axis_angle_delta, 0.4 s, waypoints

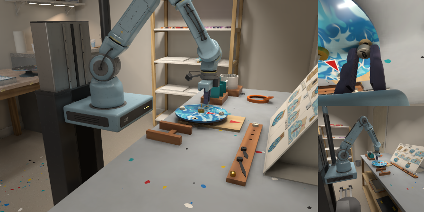R 493 95 58, 0 0 -100, -1 100 0, 19. Base. Camera 766 -926 364, -42 86 -30, 90 43 -1

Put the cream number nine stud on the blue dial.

position: 0.0 0.1 -1.1; rotation: 0.05 0.07 1.00 0.1; gripper: 0.0
base: 0.0 0.0 0.0
